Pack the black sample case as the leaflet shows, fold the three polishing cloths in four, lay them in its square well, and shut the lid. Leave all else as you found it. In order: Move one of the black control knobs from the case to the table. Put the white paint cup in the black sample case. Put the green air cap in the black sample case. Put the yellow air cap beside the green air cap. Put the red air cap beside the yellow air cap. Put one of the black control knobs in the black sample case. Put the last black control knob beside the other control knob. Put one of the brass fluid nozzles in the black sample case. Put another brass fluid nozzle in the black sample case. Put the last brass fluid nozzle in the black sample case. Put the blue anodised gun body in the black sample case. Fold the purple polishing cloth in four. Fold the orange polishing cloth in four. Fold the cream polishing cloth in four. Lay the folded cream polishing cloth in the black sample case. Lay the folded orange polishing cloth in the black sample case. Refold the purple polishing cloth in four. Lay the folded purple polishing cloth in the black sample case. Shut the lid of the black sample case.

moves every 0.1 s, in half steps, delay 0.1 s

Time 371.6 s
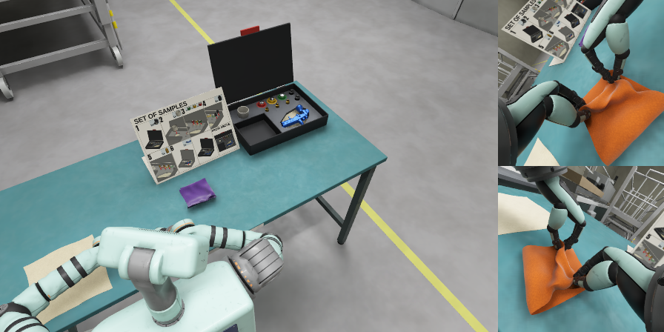C548 R414785406470594483432492573000t511538604i514546606m503543605e516763394 L394784403503600498496498400000t515463602i518451605m504454604e343734324

L499500503
L500498500
hold
hold
hold
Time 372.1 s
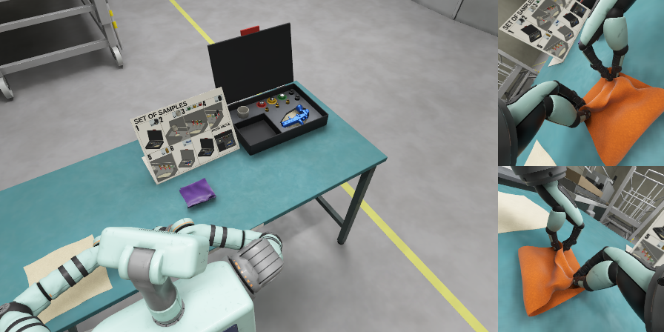C548 R413785408470594484433491573000t511538604i514546606m503543605e515763394 L393786404503600498496498400000t515463602i518451605m504454604e343735325

R501498502t503515493i502486494m501495497 L501498502t499489496i499512496
R499498504t503507497i502491496m501498498 L499498504t498497499i500506498m500500499
R500498506t502493500i502503499m501506500 L499498504t498506501i500500499m500496501
R500500506t501495501i501501499m500503500 L500498506t498508502i500498500m500496501
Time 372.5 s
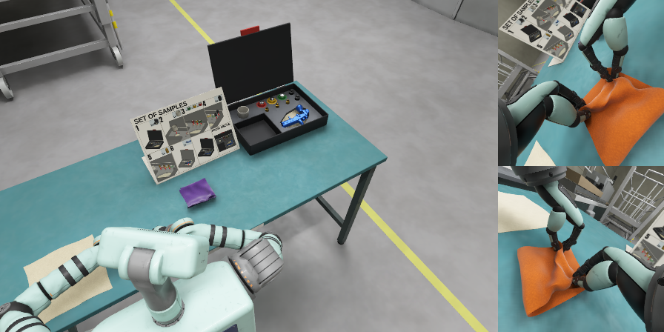C548 R413786408470594484433491573000t512538604i516546606m503544605e515763395 L393786405503600498496498400000t515464603i517451606m504453604e344735325

R501500508t501489501i501506499m500508500 L500498506t498513501i500493500m500492501
R501498508t500493501i501504500m500503500 L501498508t499507501i500496501m500497501
R499496511t500491500i500508500m500507500 L499496511t499508500i500493500m500493500
R499494515t500497500i500503500m500503500 L498494513t500502500i500498500m500498500
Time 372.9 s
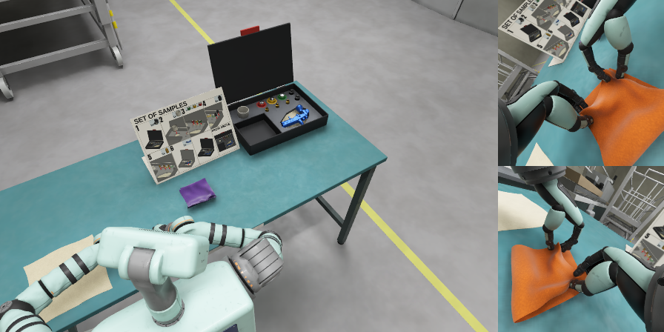C548 R413786410470594484433491573010t513528604i518551605m503551605e515762395 L393786407503600498496498400015t513475604i517447605m504447605e344735326

R499490515t500493500i500507500m500507500 L501492515t500507500i500494500m500493500
R500486513t500497500i500502500m500503500 L501486515t500502500i500498500m500498500
R499476511t500493500i500507500m500507500 L499476511t500505500i500495500m500495500
R500468506t500497500i500502500m500502500 L500468506t500502500i500498500m500499500
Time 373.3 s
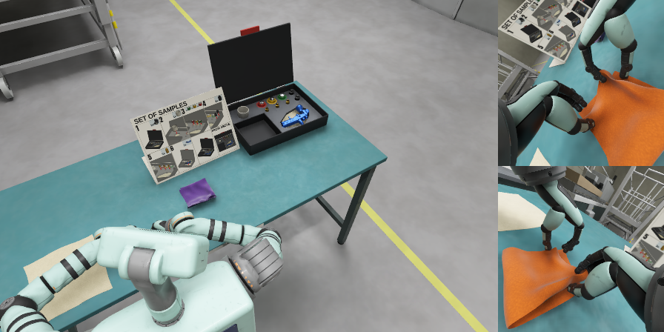C548 R413785414470594483433491573022t513522604i518557605m503557605e515760397 L392785410503600498496498400026t513480604i518441605m503441605e345734329

R501460504t500495500i500505500m500505500 L499460504t500504500i500497500m500497500
R501456502t500497500i500502500m500502500 L499456503t500502500
R501456502t500497500i500503500m500503500 L501456502t500502500i500498500m500498500
R499456503t500498500i500502500m500502500 L501456502t500502500i500498500m500498500e492470509
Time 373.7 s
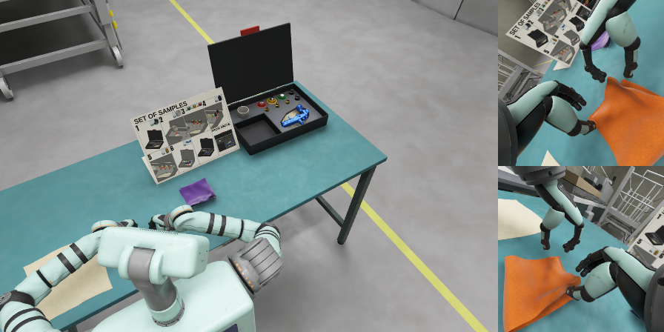C548 R413777415470594484433491573031t513517604i518561605m503561605e514758401 L392777412503600498496498400032t512483604i518438605m503438605e344729330

R498462501t500498500 L501462502
R500466500 L500466500
R502476499 L500474500
R500482500 L502482499
